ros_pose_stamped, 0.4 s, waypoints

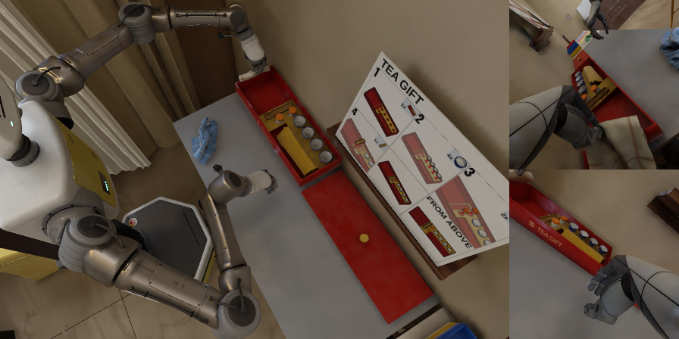R 545 -205 113, 0 0 -100, 100 1 0, 24, tips 15 31 134, 25 71 135, 6 71 135, -12 71 132. L 780 238 130, 14 0 -99, -1 100 0, 0, tips 17 -43 133, 18 -59 134, 7 -49 68, -11 -47 60. Base. Camera 402 -562 1169, 14 37 -92, 88 -48 -6
right_pose: {position: {x: 0.5451, y: -0.2054, z: 0.1131}, orientation: {x: 0.705, y: 0.710, z: 0.002, w: 0.000}}
right_gripper: {position: 0.0243}
right_thumb: {thumb_x: 0.0153, thumb_y: 0.0305, thumb_z: 0.1342}
right_index: {index_x: 0.0245, index_y: 0.0709, index_z: 0.1353}
right_middle: {middle_x: 0.0063, middle_y: 0.0712, middle_z: 0.1353}
right_ring: {ring_x: -0.0115, ring_y: 0.0711, ring_z: 0.1315}
left_pose: {position: {x: 0.7801, y: 0.2383, z: 0.1297}, orientation: {x: -0.004, y: 0.997, z: 0.001, w: 0.071}}
left_gripper: {position: 0.0000}
left_thumb: {thumb_x: 0.0174, thumb_y: -0.0428, thumb_z: 0.1330}
left_index: {index_x: 0.0180, index_y: -0.0588, index_z: 0.1339}
left_middle: {middle_x: 0.0071, middle_y: -0.0489, middle_z: 0.0679}
left_ring: {ring_x: -0.0111, ring_y: -0.0467, ring_z: 0.0603}
base: {forward: 0.0000, left: 0.0000, turn_left: 0.000}

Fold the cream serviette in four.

right_pose: {position: {x: 0.5451, y: -0.2058, z: 0.1129}, orientation: {x: 0.705, y: 0.710, z: 0.004, w: 0.003}}
right_gripper: {position: 0.0246}
right_thumb: {thumb_x: 0.0154, thumb_y: 0.0308, thumb_z: 0.1344}
right_middle: {middle_x: 0.0063, middle_y: 0.0715, middle_z: 0.1352}
left_pose: {position: {x: 0.7793, y: 0.2159, z: 0.1147}, orientation: {x: 0.000, y: 0.998, z: 0.000, w: 0.069}}
left_thumb: {thumb_x: 0.0183, thumb_y: -0.0553, thumb_z: 0.1281}
left_index: {index_x: 0.0200, index_y: -0.0468, index_z: 0.1290}
left_middle: {middle_x: 0.0071, middle_y: -0.0488, middle_z: 0.0677}
left_ring: {ring_x: -0.0110, ring_y: -0.0468, ring_z: 0.0603}
base: {forward: 0.0000, left: 0.0003, turn_left: 0.000}
